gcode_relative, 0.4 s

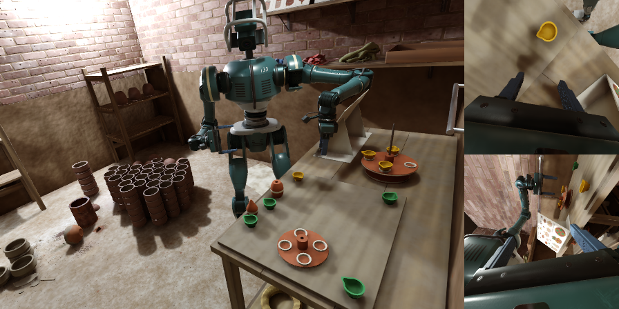R 235 -128 184, 19 98 11, 35 4 -93, 110. L 428 255 168, 0 -9 -100, -98 19 -1, 68. Base. Camera 1415 -54 655, -90 -7 -43, -1 99 -13

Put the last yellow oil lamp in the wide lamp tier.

T2 G91 G1 X-13.2 Y-74.4 Z-19.3 A3.9 B-0.6 C-22.7 S68.3
